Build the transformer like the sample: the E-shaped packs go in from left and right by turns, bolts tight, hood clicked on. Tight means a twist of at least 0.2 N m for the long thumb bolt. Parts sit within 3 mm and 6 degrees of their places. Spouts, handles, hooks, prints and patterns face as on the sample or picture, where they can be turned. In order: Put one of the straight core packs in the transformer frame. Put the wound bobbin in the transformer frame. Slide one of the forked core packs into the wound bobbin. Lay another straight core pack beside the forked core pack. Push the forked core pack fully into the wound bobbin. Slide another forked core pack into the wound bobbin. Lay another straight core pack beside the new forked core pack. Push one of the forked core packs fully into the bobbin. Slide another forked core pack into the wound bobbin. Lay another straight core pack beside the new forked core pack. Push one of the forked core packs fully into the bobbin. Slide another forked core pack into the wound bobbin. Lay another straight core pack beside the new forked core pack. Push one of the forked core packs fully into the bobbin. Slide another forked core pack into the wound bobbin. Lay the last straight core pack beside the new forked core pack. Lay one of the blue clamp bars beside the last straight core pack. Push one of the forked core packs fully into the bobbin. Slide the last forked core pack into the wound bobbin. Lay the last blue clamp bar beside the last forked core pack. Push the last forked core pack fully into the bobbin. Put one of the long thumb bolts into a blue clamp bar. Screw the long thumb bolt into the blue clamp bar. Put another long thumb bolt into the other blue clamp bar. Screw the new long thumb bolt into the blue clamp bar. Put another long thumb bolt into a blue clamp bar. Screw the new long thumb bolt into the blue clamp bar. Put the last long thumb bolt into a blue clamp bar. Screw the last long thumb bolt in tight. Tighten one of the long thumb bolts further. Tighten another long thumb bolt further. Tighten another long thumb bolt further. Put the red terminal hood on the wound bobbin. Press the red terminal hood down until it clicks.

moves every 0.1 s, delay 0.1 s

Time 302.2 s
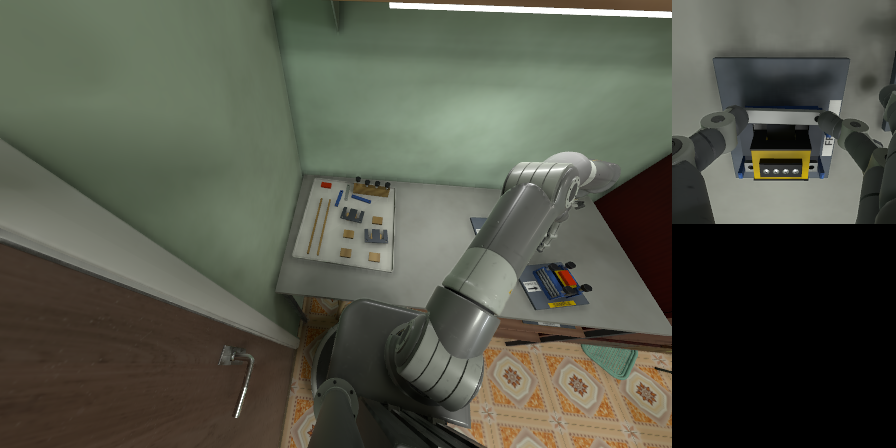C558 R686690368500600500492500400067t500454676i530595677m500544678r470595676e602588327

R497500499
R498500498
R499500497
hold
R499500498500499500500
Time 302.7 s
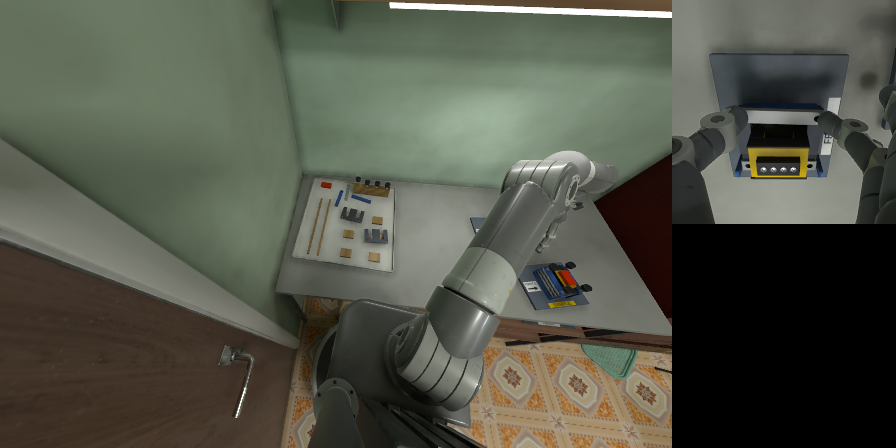C558 R685690367500600500492500400067t500453676i530595677m500543678r470595676e601587327

R499500499500498500500
R499500499500498500500
R499500500500498500500
R499500500500498500500
R500500501
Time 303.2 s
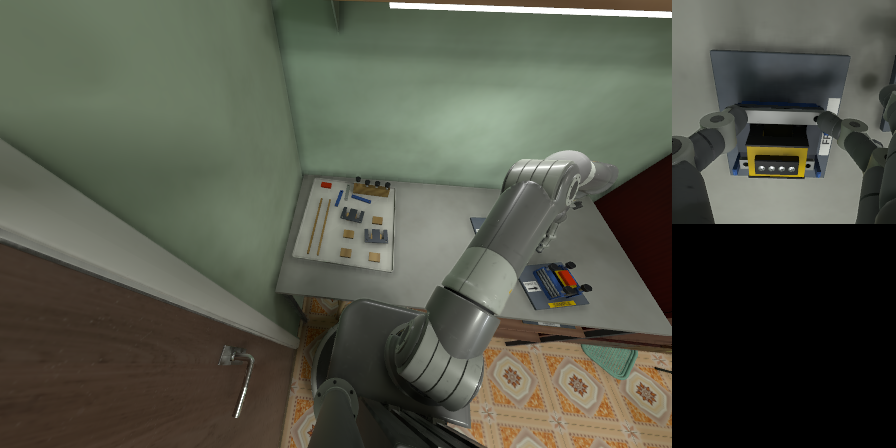C558 R684690367500600500496500400067t500453676i530595677m500543678r470595676e601587327

R500500501
hold
hold
Rt500484499i500516491m500513500r500516491
Rt500475498i500520488m500519499r500520488
Rt500466496i500520487m500521500r500520487
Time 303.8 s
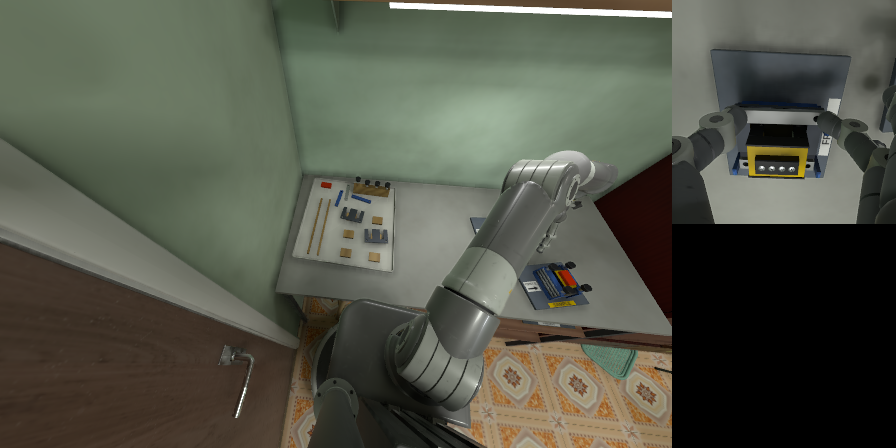C558 R685690367500600500496500400071t500450676i530602673m500545678r470602673e601587327

Rt500468495i500519486m500510500r500519486
Rt500490498i500514489m500496500
Rt500512502m500492500r500509493
Rt500521503m500493500
Rt500519503
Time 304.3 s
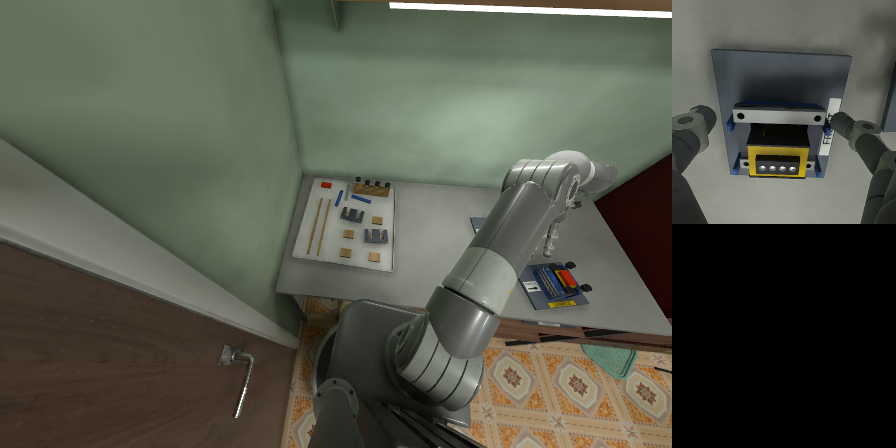C558 R684691367500600500496500400104t500427674i530625657m500555678r470626656e601587327

hold
Rt500507501
Rt500513499r500501499
Rt500517497
Rt500501500i500501499m500496500r500499500
